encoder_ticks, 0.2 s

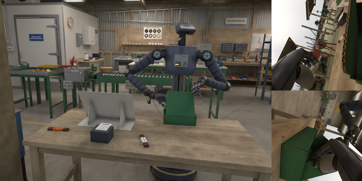R joints 6 58 -55 111 -22 15 -17, 399 -116 110, 83 40 -39, -41 91 7, 0, tips 16 40 124, 21 54 126, 4 53 125, -13 53 121, -27 54 109. L joints 4 37 -37 133 -13 -47 10, 482 119 235, 72 11 -69, -55 70 -46, 50, tips 15 -14 124, 21 -79 125, 4 -79 125, -12 -80 122, -27 -82 109. Torso joints 818. Base. Camera 2013 -104 611, -96 -16 -23, -17 99 2
2116,2705,1420,3310,1796,2218,1857,0,16,40,124,21,54,126,4,53,125,-13,53,121,-27,54,109,2090,2472,1625,3556,1899,1515,2161,50,15,-14,124,21,-79,125,4,-79,125,-12,-80,122,-27,-82,109,818,0,0,2048

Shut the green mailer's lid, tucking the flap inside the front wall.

2117,2704,1420,3308,1797,2221,1857,0,13,52,120,20,46,123,5,50,123,-12,51,120,-27,52,108,2117,2392,1627,3552,1914,1414,2180,56,15,-11,124,21,-83,125,4,-83,125,-12,-82,122,-28,-85,109,818,0,0,2048
